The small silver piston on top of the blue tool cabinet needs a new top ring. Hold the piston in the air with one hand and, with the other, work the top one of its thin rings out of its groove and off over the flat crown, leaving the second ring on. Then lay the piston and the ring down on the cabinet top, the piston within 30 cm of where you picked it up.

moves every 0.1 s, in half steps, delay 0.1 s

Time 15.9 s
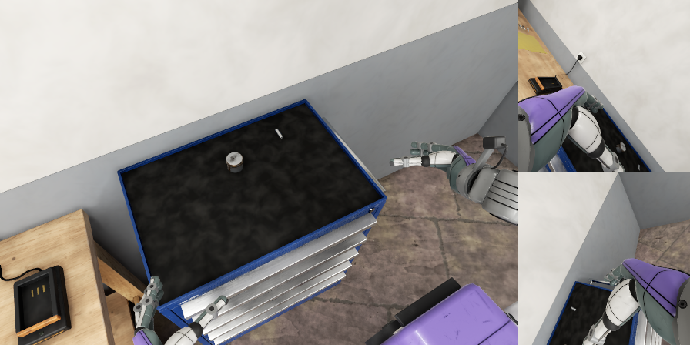C556 R571637355425543550566542563096t515488623i521606624m504606625r487607622e655640299 L467630284531527591595486472096t515512623i521394624m504394625r487393622e451671192

hold
R500496500 L500496500
R501486498e501480484 L501486498e504486495
R501472496e501462473 L501472496e505472489
R501458496502500501500e502450471 L501460496e508458488
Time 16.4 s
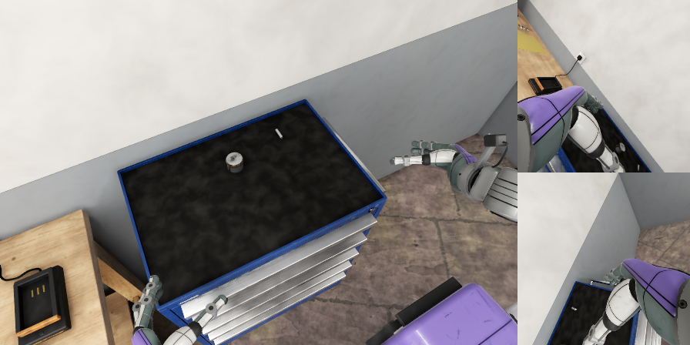C556 R572634355425543550565542563096t515488623i521606624m504606625r487607622e655636296 L467626284531527591595486472096t515512623i521394624m504394625r487393622e452668191

R501452498e497446474 L502452499e510448486
R502448501e496446476 L500450500502500501500e513446485
R502452501e497448480 L500452500e510450486
R501456498e496450484 L501454498e507452490
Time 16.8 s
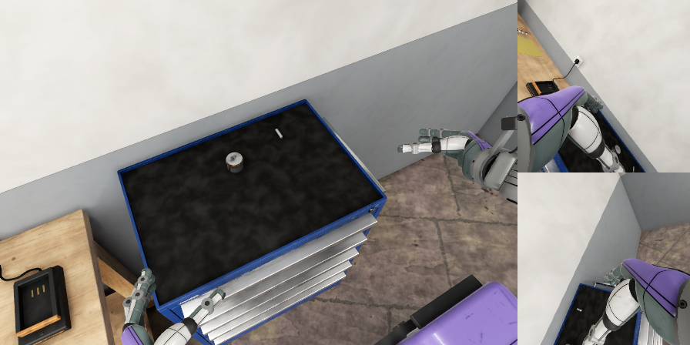C556 R572625354425542550565542563096t515488623i521606624m504606625r487607622e654627292 L467617284531526592595486472096t515512623i521394624m504394625r487393622e454659188

R500456500e496450484 L500456500e507450491
R500458500e498452487 L500458500e507452491
R500458500e498452487 L500458500e507452491
R500458500e498452487 L500458500e507452491
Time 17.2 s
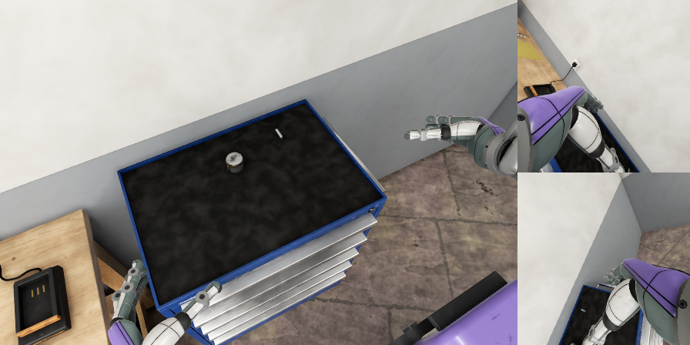C556 R572615354425542550565542563096t515488623i521606624m504606625r487607622e654617288 L467608284531526592595486472096t515512623i521394624m504394625r487393622e455649186

R500456500e496452486 L500456500e509452492
R500456500e496452486 L500456500e509452492
R500460500e498454487 L500460500e507454491
R500460500e498452487 L500460500e507454491
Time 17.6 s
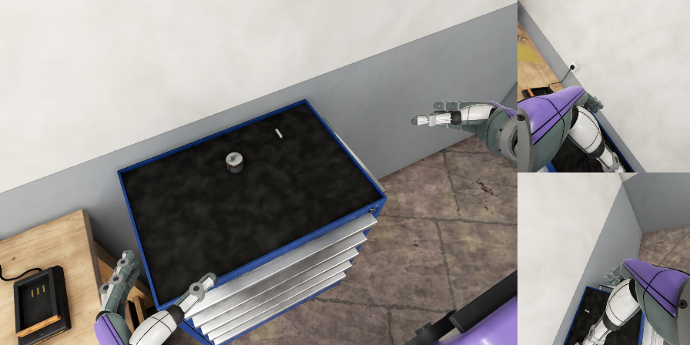C556 R572606354425542550565542563096t515488623i521606624m504606625r487607622e653607286 L467599283531526592595486472096t515512623i521394624m504394625r487393622e457639184

R499460502e498450487 L499460502e507452491
R499464502e498450487 L498464501e507454491
R499472502e499450487 L498472501e503460490
R497486503e498466491 L499486504498500499500e502474494
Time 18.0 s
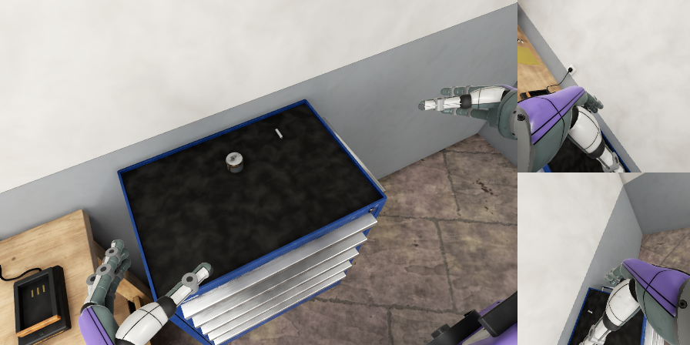C556 R572598355425542550565542563096t515488623i521606624m504606625r487607622e653596283 L467590284531526592595486472096t515512623i521394624m504394625r487393622e459629182

R499500504498500499500e497488495 L499498504
R499502502
hold
hold
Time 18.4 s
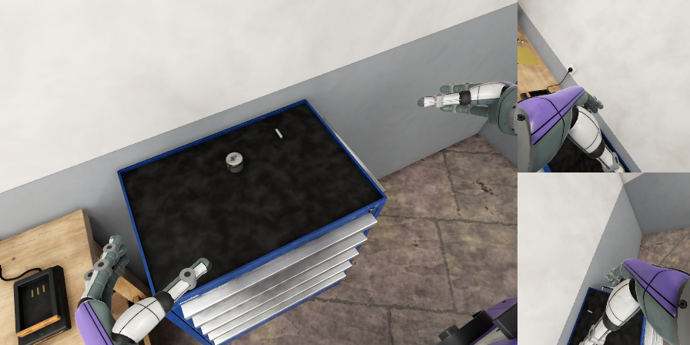C556 R571598355425543550566542563096t515488623i521606624m504606625r487607622e652592282 L467590285531527591595486472096t515512623i521394624m504394625r487393622e459626182

hold
hold
Li498500500m500512501r500507501
Li496500500m500543488r500533498
Li495500500m501558464r502561474
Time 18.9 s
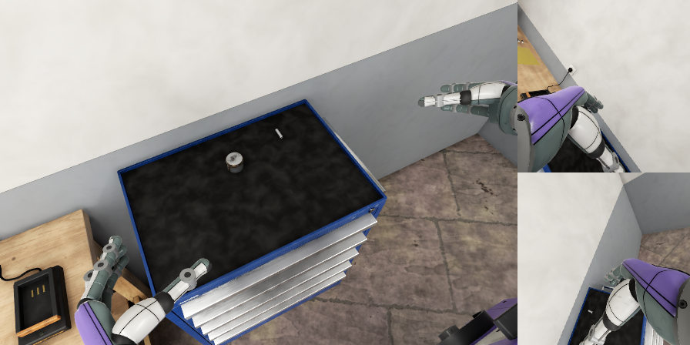C556 R571598355425543550566542563096t515488623i521606624m504606625r487607622e652592281 L467590284531527591595486472096t515512623i520394624m504402626r487398622e459626182

Lm502543455r502554453
Li498500500m502519466r504529451
Lr501507474
Lm500502493
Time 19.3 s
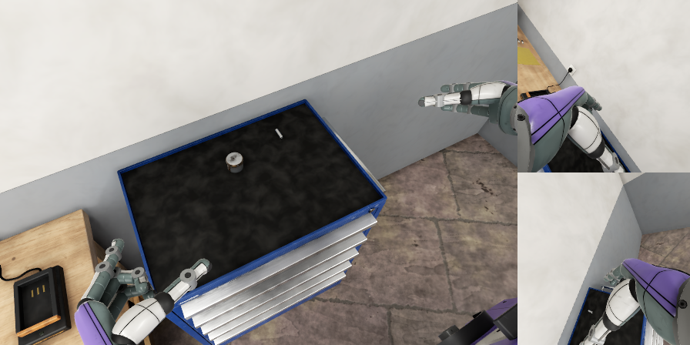C556 R571598355425543550566542563096t515488623i521606624m504606625r487607622e652592281 L467590284531527591595486472072t515512623i516396624m506455582r490459578e459626182

Lm500500495r500500495
Rm500499500 Lm500500497
Ri498500500m500488501r500494501
Ri496500500m500457488r500467498
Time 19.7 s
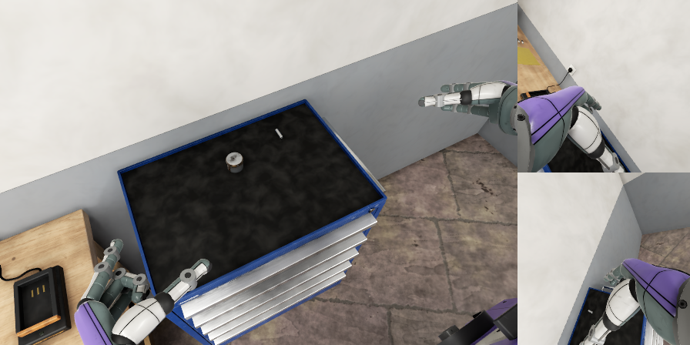C556 R571598355425543550566542563096t515488623i521606624m504605625r487607622e652592281 L467590284531527591595486472072t515512623i515395624m506456574r490460567e459626182

Ri495500500m502442464r502439474
Rm502457455r502445453
Ri498500500m502481466r505471451
Rr502493473
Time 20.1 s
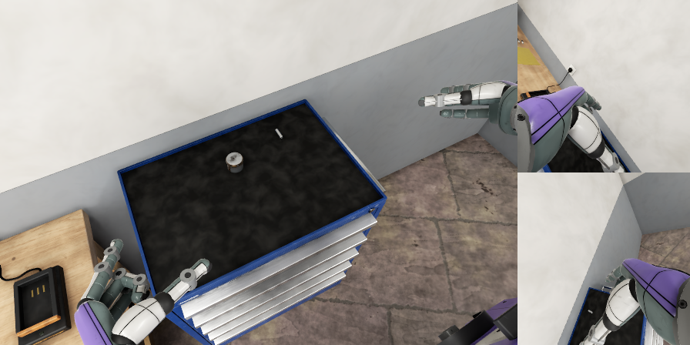C556 R571598355425543550566542563073t515488623i516605624m505548593r489546597e652592281 L467590284531527591595486472072t515512623i515394624m506456574r490460566e459626182

Rm500498493
Rm500500495r500500495
R512512501501496498500t500505501i500495501 L493516502t500495501i500504501
R539540503504488495500t500510501i500490501 L479546509499502504500t500490502i500510502
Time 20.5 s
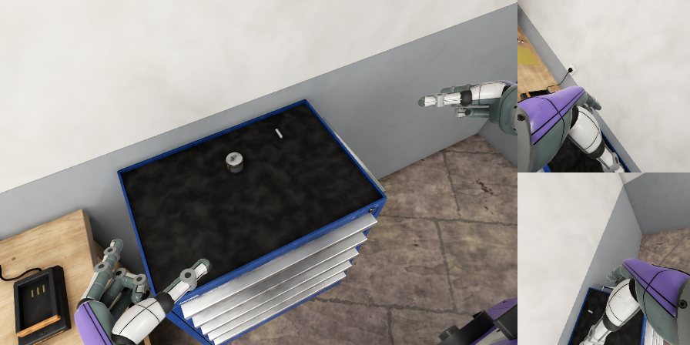C556 R571598355425543550566542563072t515488623i515605624m506543575r491540569e652592281 L467590284531527591595486472072t515512623i515394624m506456574r490460566e459626182

R559568506505482491500t500512501i500488501 L468576518496504505500t500489501i500512501
R566582508505476489500t500511499i500487495 L464588525496504505500t500487500i500512500
R566590510505472489500t500511494i500487488 L465594529496504505500t500493501i500507501m500500499r500500499
R557590510506472487500t500512486i500492490 L468590532496504507500t500501500i500501500m500500499r501500500
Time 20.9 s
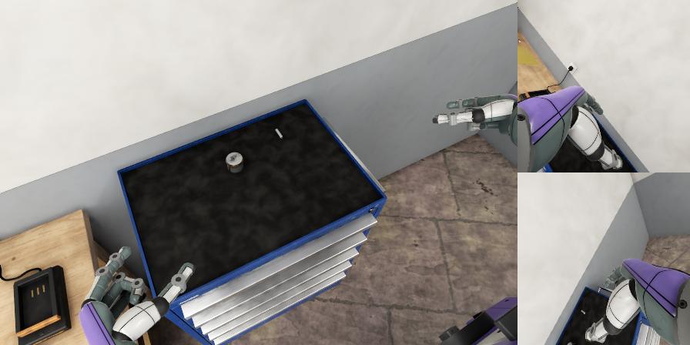C556 R584612356421546540558536573048t515502624i516588623m506544574r490540566e670614287 L460606288532529590595488470049t515497625i516410625m506456574r490460566e448648191

R549590510504472485500t500509487i500497492 L471588537494504507500t500498500i500501500m500501500
R537580510504474487500t500502494i500498495 L477576537496504505500t500488500i500511500m500500499r500500499
R526572512504474487500t500502497i500499499 L482570534496502505500t500502500i499500500m500500501r499500500
R515572513506472487500t500505498i500496500m500500499r500500498e458672590 L485570539496502505500t500501499i500498499
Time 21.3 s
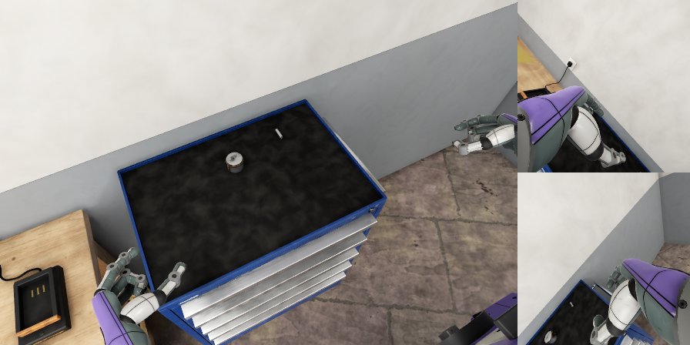C556 R593630358418552525544528585035t515513611i516581611m506544574r490540566e675649302 L454623295534533588594492467040t515491625i515416626m506457574r490460565e446668202

R510580517506470485500t500501498i500499499m500499500r499500500e453648557 L484576549496504507500i500495499m500500501r500500501
R505588520505470483500e462618524 L485584558496504507500
R492578521505468483500m500500501r500500501 L489580561496504507500
R477574523507466483500 L493578567496504505500
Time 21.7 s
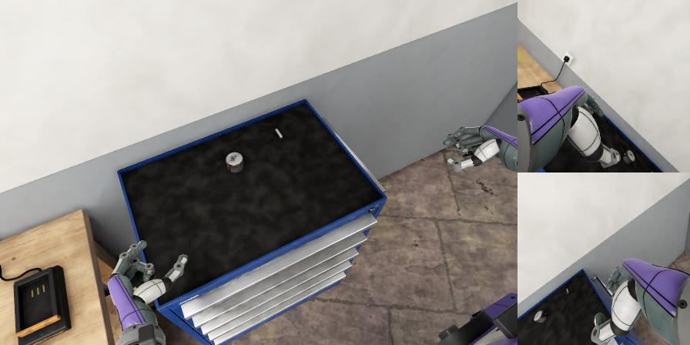C556 R594645360420558512529520594031t516515609i516579611m506543574r490540566e668671310 L451637304534537586593495465046t515495624i515412625m506457575r490460566e447675205

R462566524507468483500 L496574572496504505500
R447560526507468483500 L501570575496504505500
R435554529506466485500e480496527 L505566578496504505500
R424548532506466485500e458504546 L509562579496504505500
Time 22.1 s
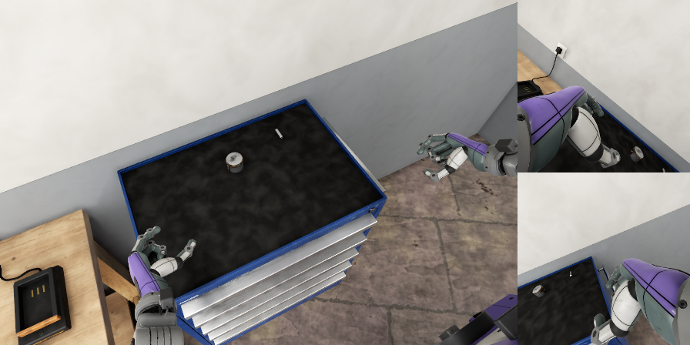C556 R586660365427568496507513599033t516514609i516580610m506544575r490540566e665676311 L451654319536541584592498462046t515495624i515412625m506457575r490460566e448681210

R410544537506468485500e435514560 L511562584498504508500
R404534537508470488500e417516564 L511556584498502506500
R399528534508472488500e407516563 L515554585496502505500
R393522534508472488500 L518550588496504505500
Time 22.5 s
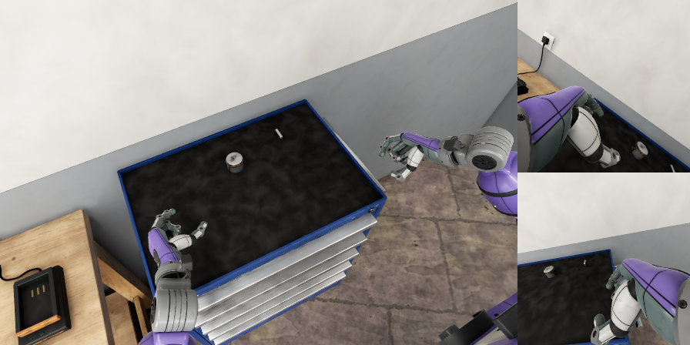C556 R569669371437576482484509598033t516514609i516580610m506544575r490540566e652679322 L453667337537545582591501459046t515495624i515412625m506457575r490460566e451689224

R395518534505476489500 L518546588498504506500
R395512534505478491500 L522542591498502506500
R392510536505478491500 L526542593498502506500
R394506536505480491500 L526538591499502504500
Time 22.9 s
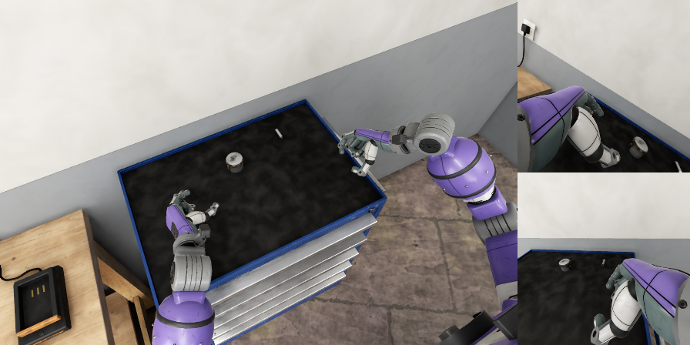C556 R547674378449582474465508593033t516514609i516580610m506544575r490540566e630679334 L457678356537548579590504456046t515495624i515412625m506457575r490460566e457694241

R393504534507482491500 L526538591497502503500
R393500534506482493500 L526534593497502503500
R395498534504482493500 L528532593499502504500
R403496533504486493500 L526528582499502504500
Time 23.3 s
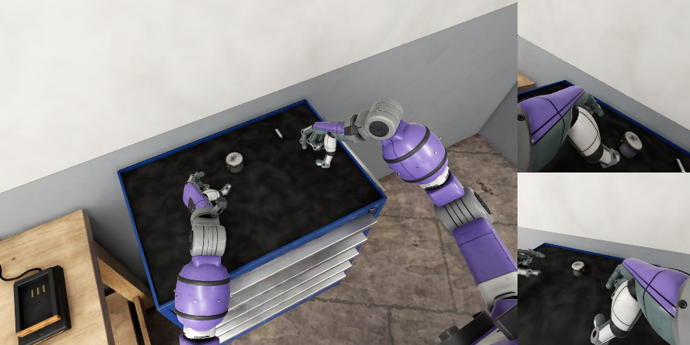C556 R522675385460586469450508586033t516514609i516580610m506544575r490540566e602669340 L463687377538551577588506453046t515495624i515412625m506457575r490460566e467695261

R413496529504488495500 L525524574499502504500
R443496519503492497500 L515512548e522482540
R477496508 L507504521
hold
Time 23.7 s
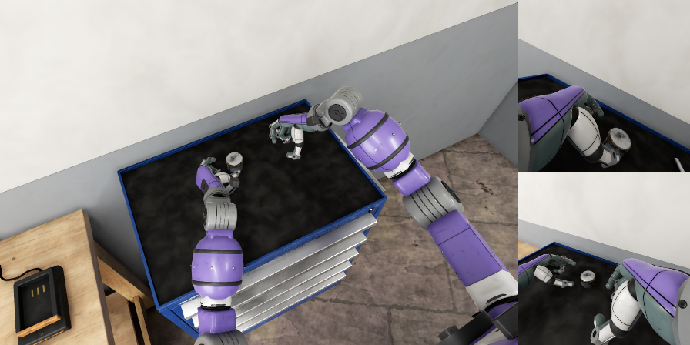C556 R507675390466588467442509581033t516514609i516580610m506544575r490540566e588661339 L468692390538553576587507451046t515495624i515412625m506457575r490460566e473692270

hold
hold
hold
R500500500
R500500500 L498498501
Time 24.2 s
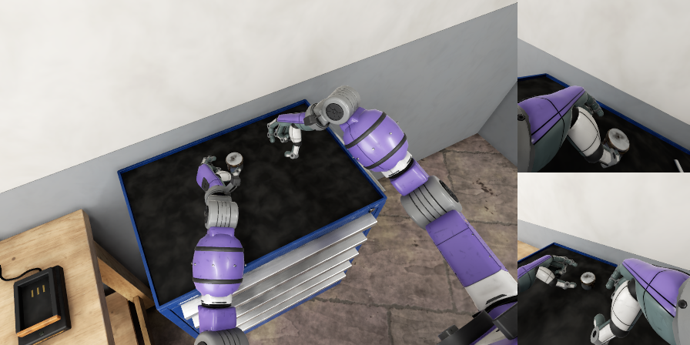C556 R507675390466588468443508582033t516514609i516580610m506544575r490540566e587660339 L468692391537553576587507452046t515495624i515412625m506457575r490460566e473692270

hold
hold
hold
L510522517
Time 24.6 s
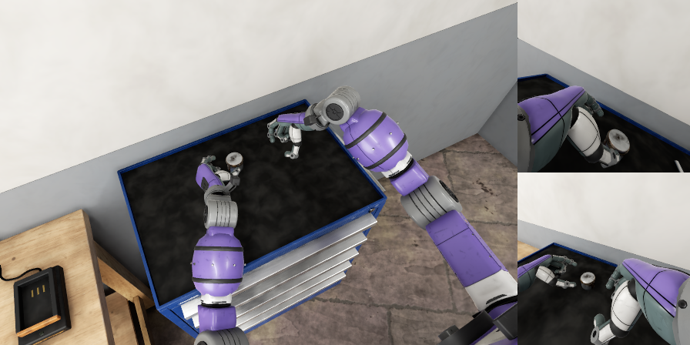C556 R507675390466588468443508582033t516514609i516580610m506544575r490540566e587660339 L467691391537553576587507452046t515495624i515412625m506457575r490460566e473692270

L519544535
L524550538
L518538530499500502500
L512528522
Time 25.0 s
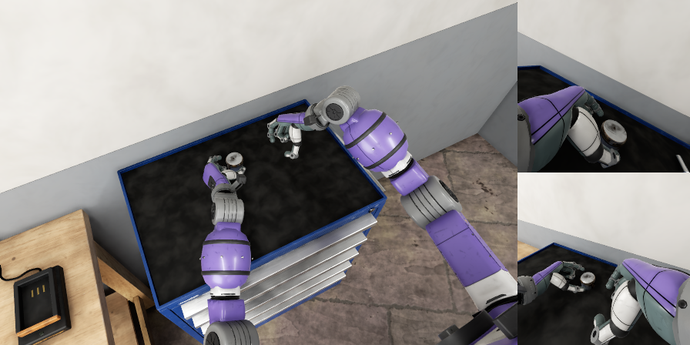C556 R507675390466588468443508582033t516514609i516580610m506544575r490540566e587660339 L471700398538553576587507452046t515495624i515412625m506457575r490460566e479692275

L510520517
hold
L501504502
hold
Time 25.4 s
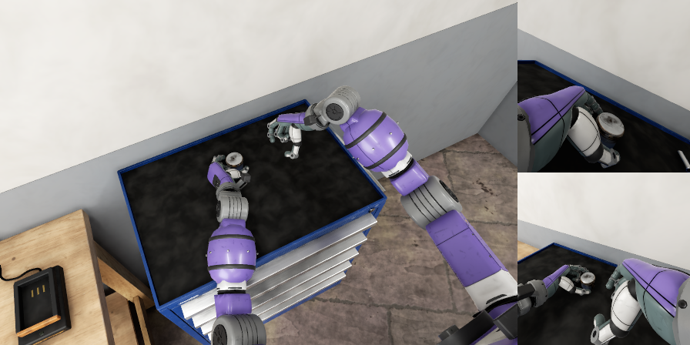C556 R507675390466588468443508582033t516514609i516580610m506544575r490540566e587660339 L473703400537553576587508452046t515495624i515412625m506457575r490460566e481692277

hold
hold
hold
L502500501
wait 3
Lt500493500i500506500
hold
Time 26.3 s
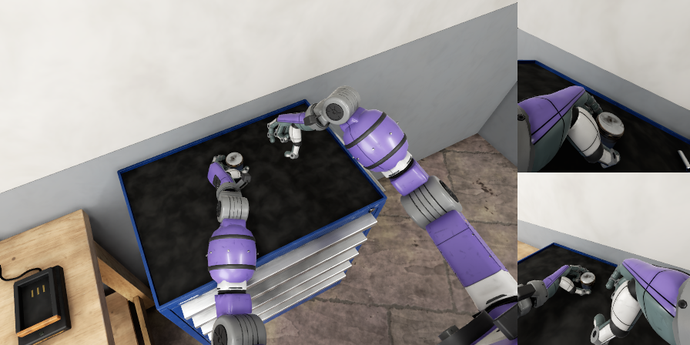C556 R507675390466588468443508582033t516514609i516580610m506544575r490540566e587660339 L473703400537553576587508452045t515495624i515412625m506457575r490460566e481692277

Li500506500
Lt500496500i500506500
Lt500496500i500505500
Li500505500
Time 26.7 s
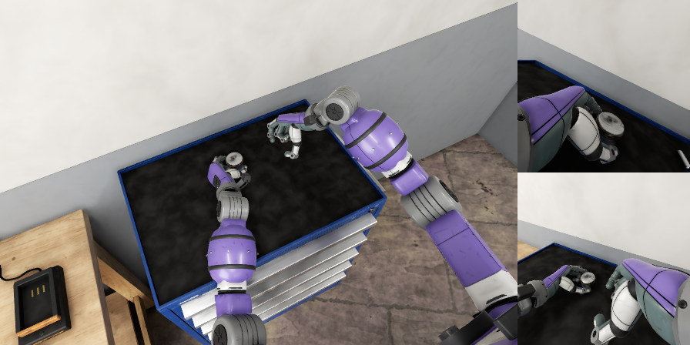C556 R507675390466588468443508582033t516514609i516580610m506544575r490540566e587660339 L473703400537553576587508452034t515487624i515420625m506457575r490460566e481692277

Lt500497500i500505500
Lt500496500i500504500
Lt500499500i500501500
Lt501492499i501507499m500500498r500500498
Lt501485498i501515498m500500497r500500497
Lt501480497i502519496m500500497r500500497
Lm500500497r500500497
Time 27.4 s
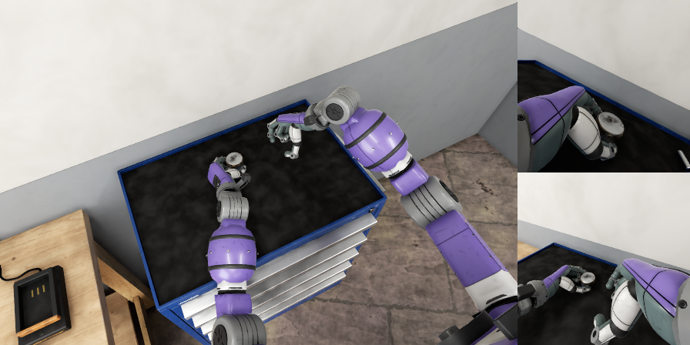C556 R507675390466588468443508582033t516514609i516580610m506544575r490540566e587660339 L473703400537553576587508452028t515484624i515425625m506456572r490460564e481692277

Lt501479496i502521495m500500497r500500497
Lm500500497r500500497
Lm500500497r500500497
Lm500500497r500499497
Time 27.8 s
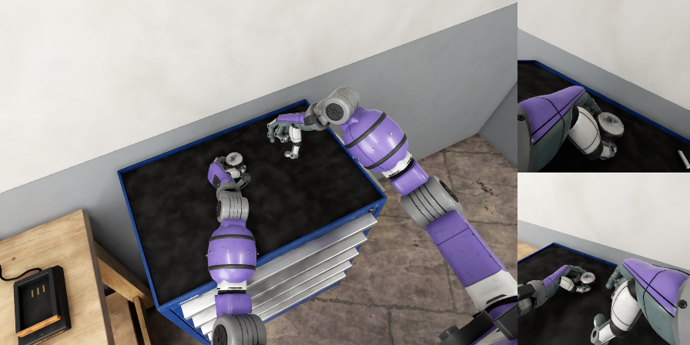C556 R507675390466588468443508582033t516514609i516580610m506544575r490540566e587660339 L473703400537553576587508452027t515483624i515425625m506456568r490460560e481692277

R497500497 L500492500
R492498491 L501474498m500500497r500499498
R485496485 L508460488495506503500
R480496482501500498500 L520456473487512509500
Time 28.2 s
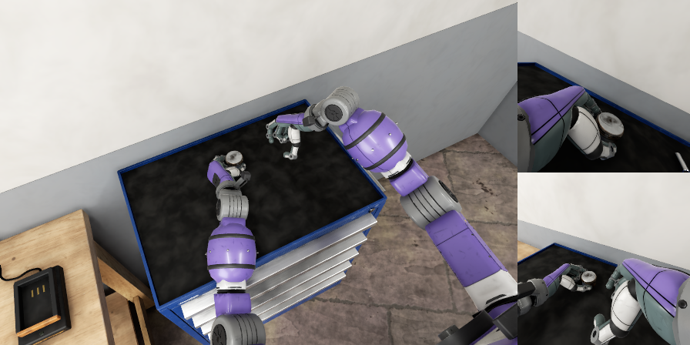C556 R505674388466588468443508582033t516514609i516580610m506544575r490540566e587661339 L473698399538555575587508451027t515483624i514425625m506456565r490458557e480691277

R476496476 L528458460481516515500m500499498r500499499
R470494473 L534462454477520516500e463474485
R470498473e483508493 L535468452476522518500
R474502474e483510495 L535470452476522518500
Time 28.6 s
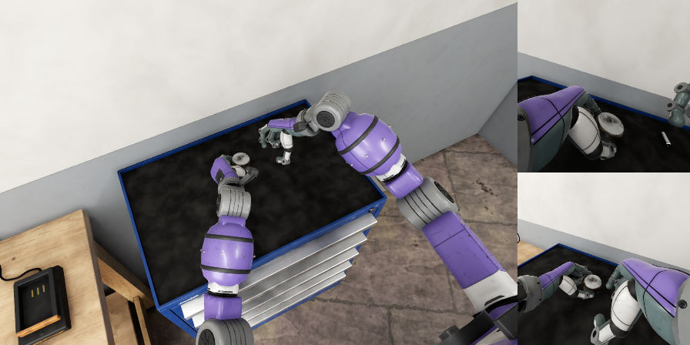C556 R499673383466589468443508582033t516514609i516580610m506544575r490540566e584661338 L480691389539569560578509439028t515483624i514425625m506455563r490458556e473687274

R479508479 L537470452477522516500
R482508482 L536468454477522516500
R485512485 L533472455477520516500
R489512488 L527476462480516513500
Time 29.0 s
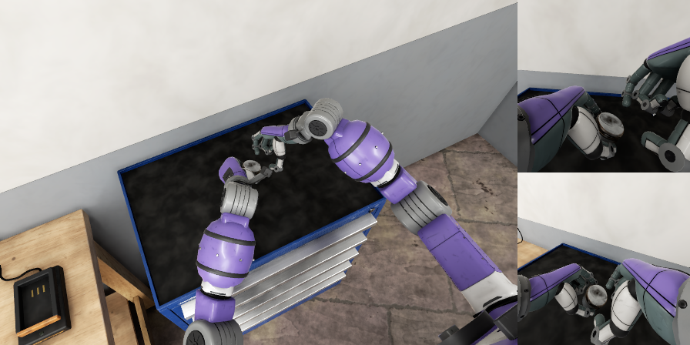C556 R495675379467589468443508582033t516514609i516580610m506544575r490540566e582663337 L488686379538582542568507427028t515483624i514425625m506455563r490457556e469681274

R493508494 L520482473485512508500
R497504497
L503498497498502501500
L500500500
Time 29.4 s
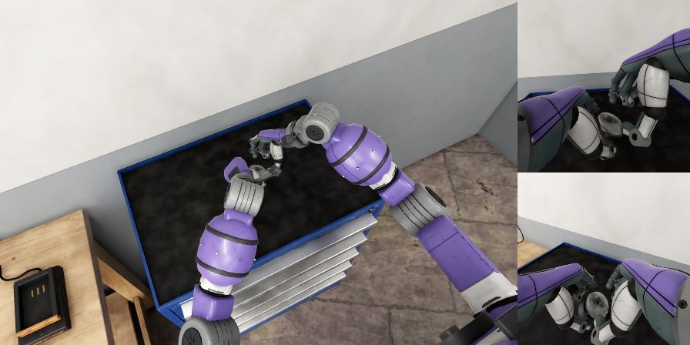C556 R494676378466589468443508582033t516514609i516580610m506544575r490540566e582664337 L490684375536586535564504423028t515483624i514425625m506455563r490457556e468678274

hold
hold
R495510496
R491522493499500502500
R490526493
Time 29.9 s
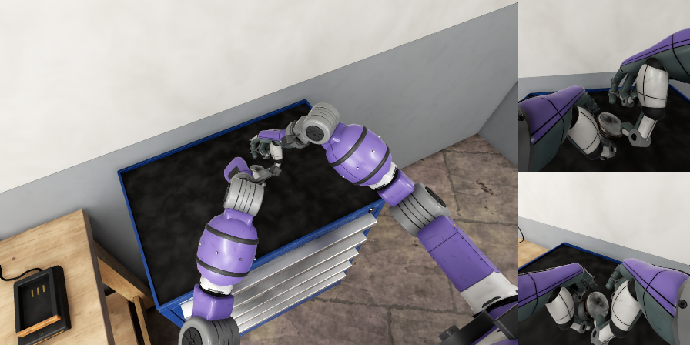C556 R494677378466589468443508582033t516514609i516580610m506544575r490540566e582664336 L490684375536587535563504423028t515483624i514425625m506455563r490457556e468678274

R491520495
R493514494
R495512495
hold
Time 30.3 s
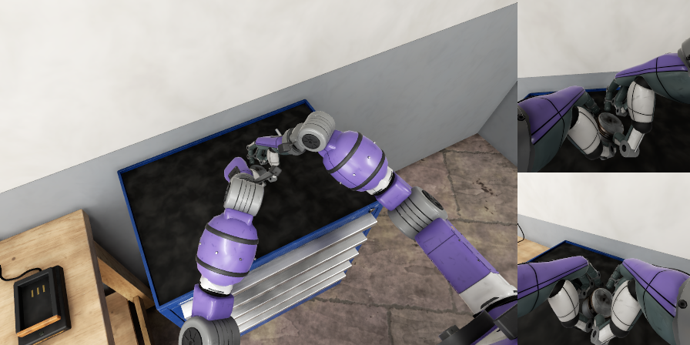C556 R492682377466588468443508582033t516514609i516580610m506544575r490540566e582667336 L490684375536587535563504423028t515483624i514425625m506455563r490457556e469678274

hold
R500500500
hold
Rt500502497i500498497
Rt501504497i501496497
Rt500503498i500496498
Rt500501500i500500501
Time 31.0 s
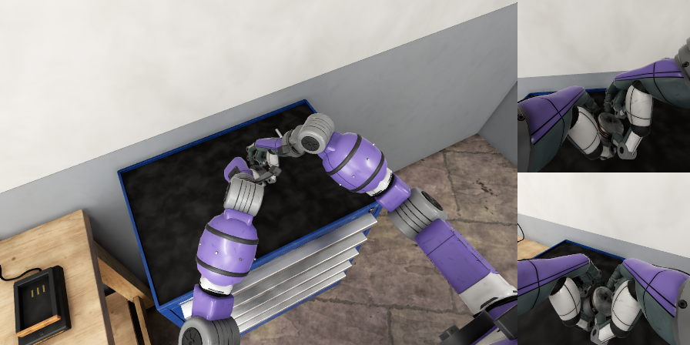C556 R492682376466588468443508582029t516516607i516578608m506544575r490540566e582668336 L490684375536587535564504423028t514483624i514425625m506455563r490457556e468678274

Rt499503500i500497500m500500498r500500499
Rt500503500m500500497r500500498
Rt501504499i501495498r500500497
Rm500500498r500501498
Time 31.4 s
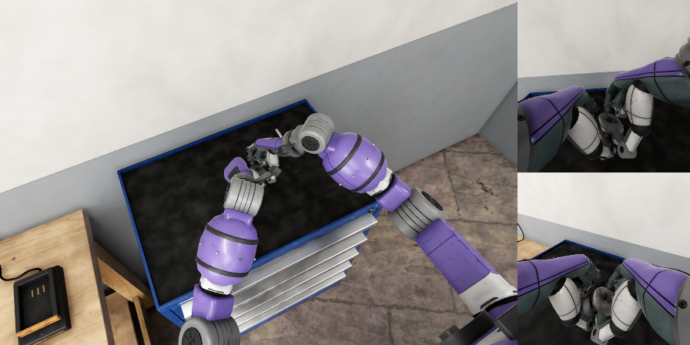C556 R492682376466588468443508582029t516516607i516577608m506544572r490540565e582668336 L490684375536587535564504423028t514483624i514425625m506455563r490457556e468678274

Rt501505498i501495498
Rt500505499m500500499r500500499
Rr500500499
hold
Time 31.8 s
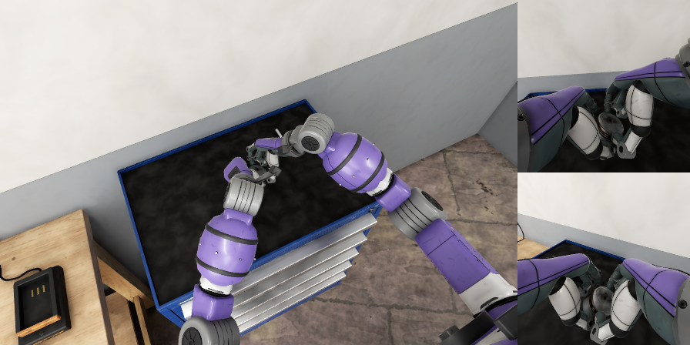C556 R492682376466588468443508582028t516517607i516577608m506544571r490541562e582668336 L490684375536587535563504423028t514483624i514425625m506455563r490457556e468678274

R500500500
R500498500
R501496502
R501496502
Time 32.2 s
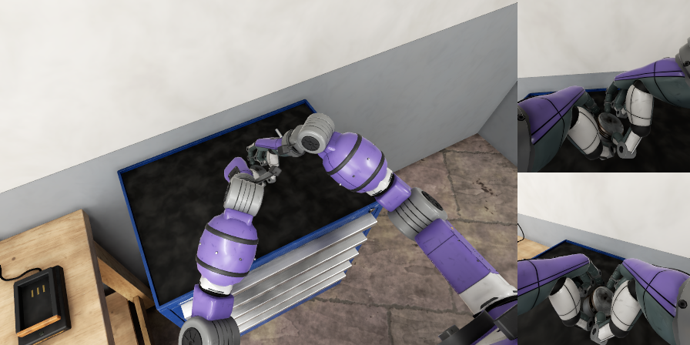C556 R492682376466588468443508582028t516517607i516577608m506544571r490541562e582668336 L490684375536586535563504423028t514483624i514425625m506455563r490457556e468678274

R501496502
R501496502 Lt500479496r500499499
R501494502
hold
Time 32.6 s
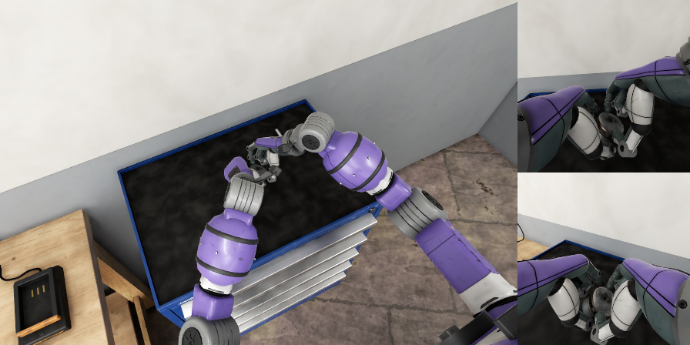C556 R492682377466588468443508582028t516517607i516577608m506544571r490541562e582667336 L490683375536586535563504423028t515483624i514425625m506455563r490457556e469678275

R502494501
hold
R501494502
R501494502
R501494502
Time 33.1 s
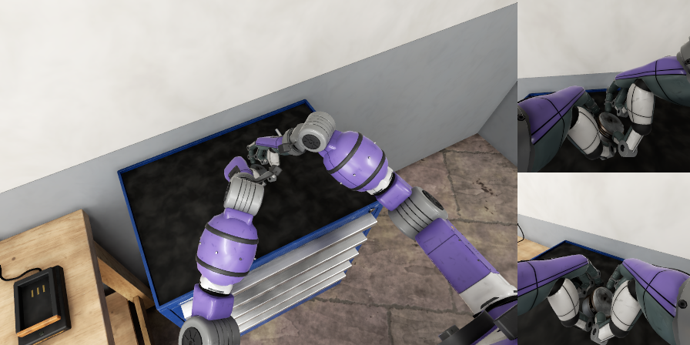C556 R492681377466588468443508582028t516517608i516576607m506544571r490541562e582667336 L490683375536586535563504423028t515483624i514425625m506455563r490457555e469678275

hold
R504494501
R504494501t501506498i500496500m500500499
Ri500497500
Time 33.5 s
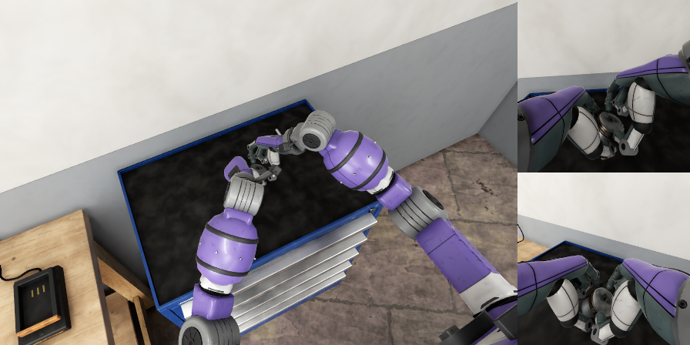C556 R493681377466588468443508582026t516517607i517574607m506544571r490541562e582667336 L490683375536587534564504423028t515483624i514425625m506455563r490457555e469678275

Rt500504499i500498500
Rt500503499i500497499r500500499
R498500499t500500501i500496501m500500505r500499504
Rt501502501i500496501
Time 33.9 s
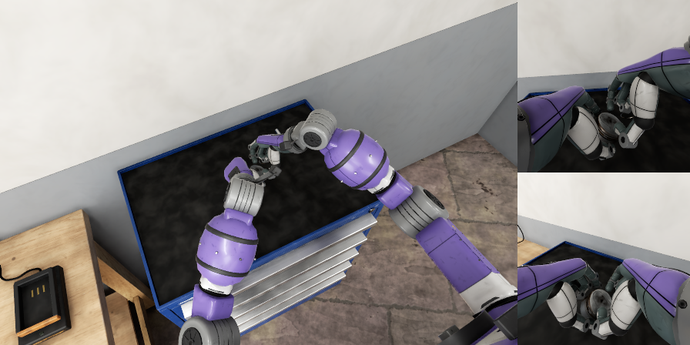C556 R493680377466588468443508582018t516524606i517571606m506544570r490541562e582666336 L490684375536587535563504423028t513483624i514425625m506455563r490457555e469678274

Rt501503501i500496501
Ri501495500m500500501
Rt500503500i500495500
Rt500503500i500495500
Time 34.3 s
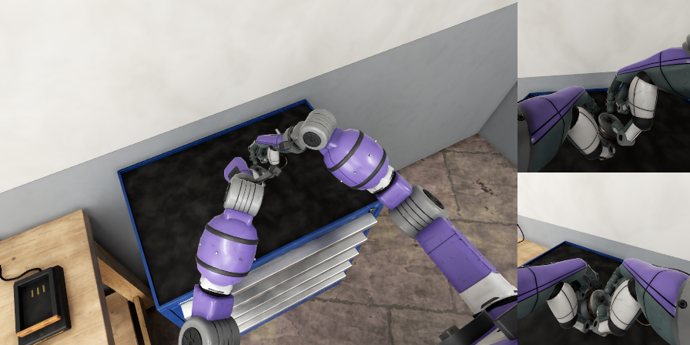C556 R493680377466588468443508582013t517527607i517566608m506543574r490540566e582666336 L490684375536587535563504423028t513483624i514425625m506455563r490457555e468678274

Ri500495500
Rt500503500i500495500
Rt500503500i500495500 Lt503479496
Rt500504500i500495500
